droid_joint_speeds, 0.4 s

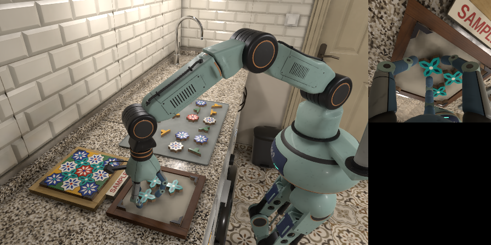R joints -25 55 62 -2 59 133, 587 273 33, -1 0 -100, -30 -96 0, 55, tips 0 -36 146, 31 17 146, -31 17 146. Torso joints 316. Base. Camera 485 795 596, -1 -86 -51, -100 0 3

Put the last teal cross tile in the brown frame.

[0.17, -0.15, 0.18, 0.01, -0.04, -0.02, 0.57, 0.000, 0.000, 0.000, 0.000, 0.000, 0.000, 0.000, 0.000, 0.000, 0.000, 0.000, 0.000, 0.000]
